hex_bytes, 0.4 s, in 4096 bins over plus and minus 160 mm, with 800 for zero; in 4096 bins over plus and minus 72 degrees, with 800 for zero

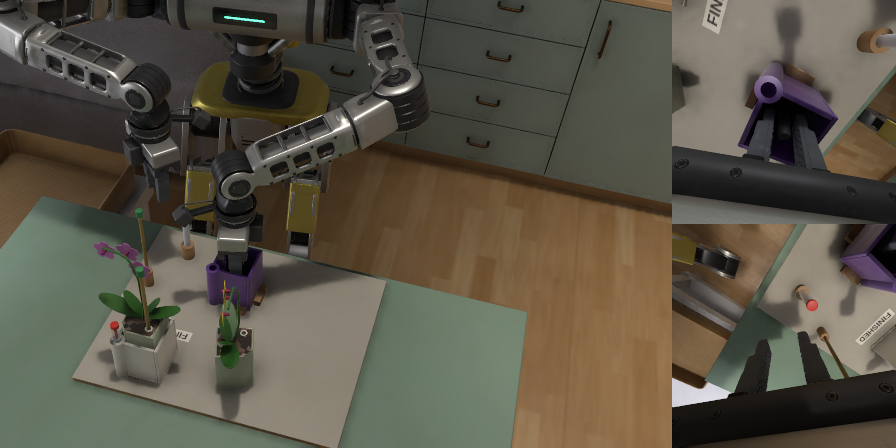R -245 961 1047, 0 100 0, 55 0 -84, 32. L -102 1041 945, 0 100 0, 2 0 100, 22. Base. Camera 1120, 5 70 71, 100 -7 0

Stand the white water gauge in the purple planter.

85787D800800800800B5E79F77E59B800800800B10800800800
